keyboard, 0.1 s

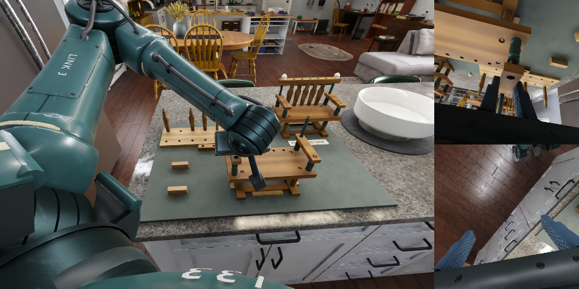R 450 93 -30, 0 100 0, -81 0 59, 110. L 46 328 361, -5 77 64, -100 0 -8, 23. Base. Head 36 41. Camera 500, 0 65 76, 100 0 0

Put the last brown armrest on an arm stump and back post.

L> f6 x22
